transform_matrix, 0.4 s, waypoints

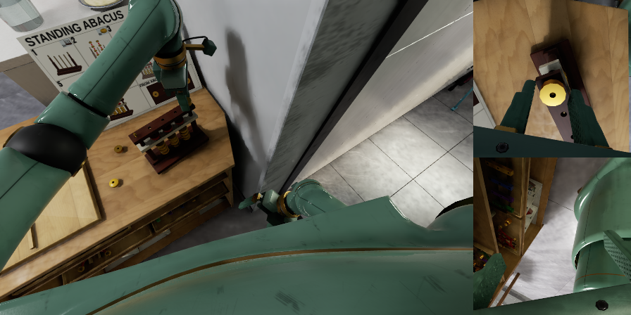R 238 -107 676, 9 56 -82, -63 -61 -48, 110. L 542 23 915, 0 0 -100, -99 14 0, 38. Camera 139 -16 1324, 44 -11 -89, -25 -97 0
right matrix: 0.772 -0.629 0.087 0.238 -0.559 -0.609 0.562 -0.107 -0.301 -0.483 -0.822 0.676; gripper: 0.110
left matrix: -0.144 -0.990 -0.001 0.542 -0.990 0.144 -0.002 0.023 0.002 0.001 -1.000 0.915; gripper: 0.038

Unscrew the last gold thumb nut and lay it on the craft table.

right matrix: 0.772 -0.630 0.087 0.238 -0.560 -0.608 0.562 -0.107 -0.301 -0.483 -0.822 0.676
left matrix: -0.143 -0.990 0.000 0.541 -0.990 0.143 -0.001 0.021 0.001 0.000 -1.000 0.915; gripper: 0.000
